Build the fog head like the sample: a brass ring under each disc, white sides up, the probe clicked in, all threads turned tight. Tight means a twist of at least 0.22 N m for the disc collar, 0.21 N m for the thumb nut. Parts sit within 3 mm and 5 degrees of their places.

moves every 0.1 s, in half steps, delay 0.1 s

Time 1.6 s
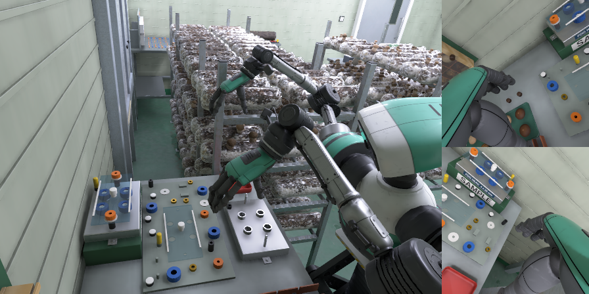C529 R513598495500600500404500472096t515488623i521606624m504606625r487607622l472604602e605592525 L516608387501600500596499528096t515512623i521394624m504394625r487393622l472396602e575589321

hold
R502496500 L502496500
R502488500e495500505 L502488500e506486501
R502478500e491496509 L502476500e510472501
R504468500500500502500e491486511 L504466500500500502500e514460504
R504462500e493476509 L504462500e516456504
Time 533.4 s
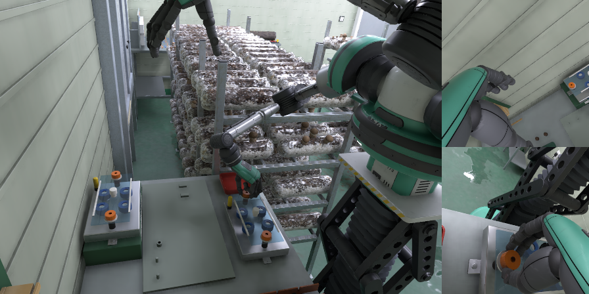C529 R532660460499600501589501455021t514528624i524564625m506564625r490540565l479539559e571590517 L485529396501600500597499522096t515512623i521394624m504394625r487393622l472396602e567510345

R502500500498616498500t503516496m500494498r500500497l501500497
R502498498498616498500t504515496r500500497
R502498498500614500500t505515496m500493497r500500497l501501498e553428561
R502500498500612500500r500500497l500500498
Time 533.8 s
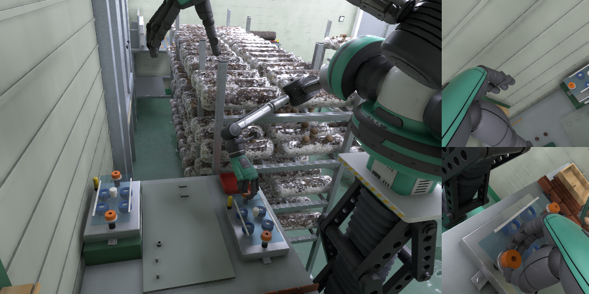C529 R532660460500600501537500407020t513529624i524563625m506564625r490540562l479539556e583580529 L485529396501600500597499522096t515512623i521394624m504394625r487393622l472396602e567510345

R502500500500608500500
R502500500500592500500t506515496r500501497l500500498
R502500500498574500500
R504498499498562500500e519484508
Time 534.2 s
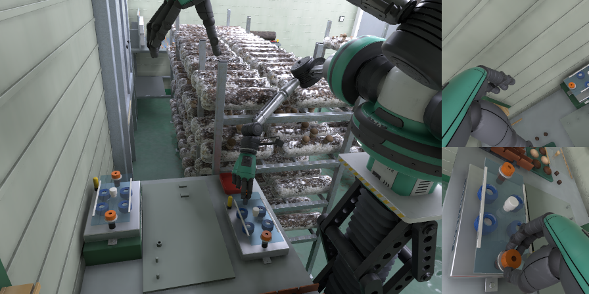C529 R532660461500600501462501408020t514529624i524564625m507564625r490541558l479540553e585566536 L486529396501600500597499522096t515512623i521394624m504394625r487393622l472396602e567510345

R505498495498562500500i498492498r499501498l500501498e560536502
R504498497500574500500e602580489
R502498500500588500500t508516496i499494498m499493497e619600471
R502498502502602500500r500502499l500501499e613608450
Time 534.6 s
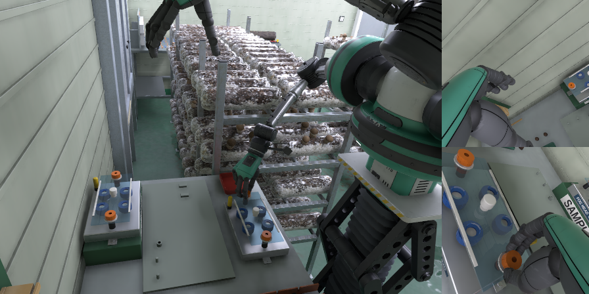C529 R532660460501600500421501438020t513529624i524563626m507565625r490541556l478541551e602578534 L485529397501600500597499522096t515512623i521394624m504394625r487393622l472396602e567510345

R500496500502612500500e611622417
R498496500502598500500t508514497i498491498
R498496498502570500500
R500496498502548500500
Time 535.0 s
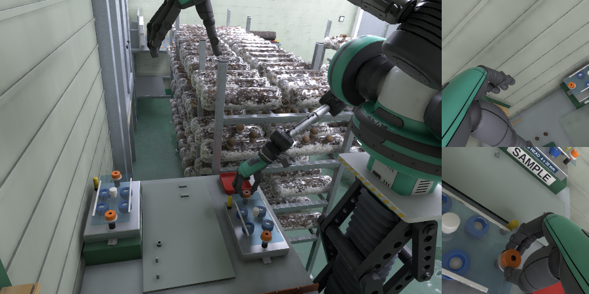C529 R533660461501600500400501499019t512530624i524563626m506563624r490543556l478542551e620598518 L486529396501600500597499522096t515512623i521394624m504394625r487393622l472396602e567510345

R500496498500540500500t510515496i498492497m500496499
R500500500500496500500
hold
hold
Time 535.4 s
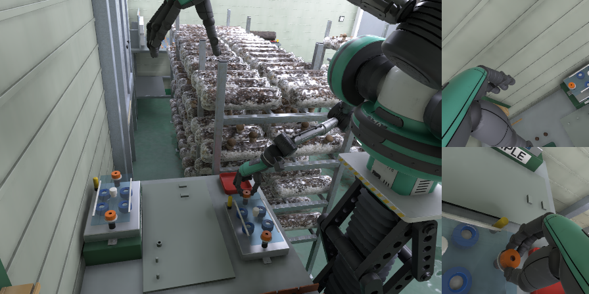C529 R533660461501600500400501504019t515530625i524564626m506562624r490543556l478542551e622600515 L486529396501600500597499522096t515512623i521394624m504394625r487393622l472396602e567510345

hold
hold
R499498496500498500500t505512497i499492498m500498499
R499498496500490500500t502505499i500497499m500499500
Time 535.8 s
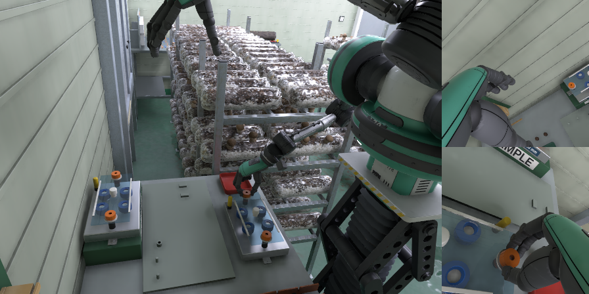C529 R533660461501600500400501504019t516530625i524564625m506562624r490543556l478542551e621600515 L486529396501600500597499522096t515512623i521394624m504394625r487393622l472396602e567510345

R499500496500464500500t500499500i500501500m500501500
R500500496500438500500t500499500e442428575
R502500496500422500500t500499500i500502500m500502500
R502500498500424500500t500498500i500502500m500503500
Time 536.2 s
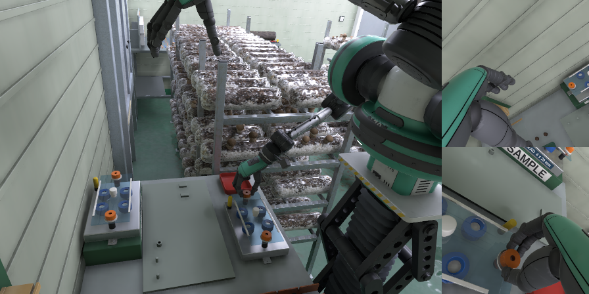C529 R532660461501600501406501466022t516528625i524567626m505563624r490543556l478542551e611587528 L486529396501600500597499522096t515512623i521394624m504394625r487393622l472396602e567510345

R500500498498452500500t500494500i500505500m500506501r500499501l500500501
R502500498500482500500t500493500m501509501r500498504l500499504
Rt500496500m501506501l500499503
Rm501503500r500499507l501498505
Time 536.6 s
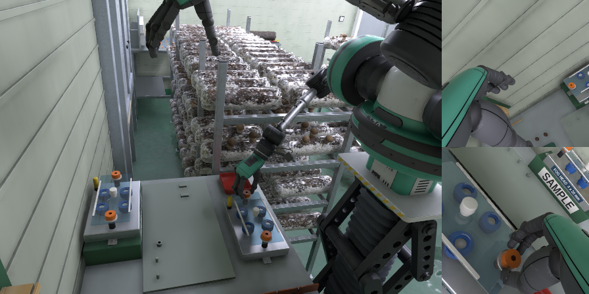C529 R532660461501600501415501447034t516522625i524571626m506571625r490541558l478541553e603578533 L485529396501600500597499522096t515512623i521394624m504394625r487393622l472396602e567510345

Rr500499505l501500503
R498500502t499501500r500500504l500500503
Rt499508499i500493499m500494500r500500503l501499503
R496496498i500488499m500489500
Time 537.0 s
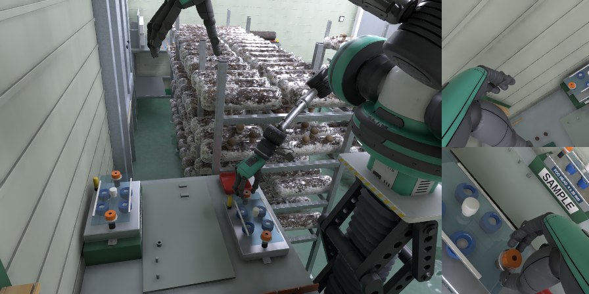C529 R533660461501600501415501447035t515522625i524572626m507572625r490541564l478540557e603578533 L486529396501600500597499522096t515512623i521394624m504394625r487393622l472396602e567510345

R499496496i500494500
R499496496t500499500i500496500m500495500l500500501
Rt501507498i499498499m500498498
Rt503522494i498492497m499492496r500500498l500501498
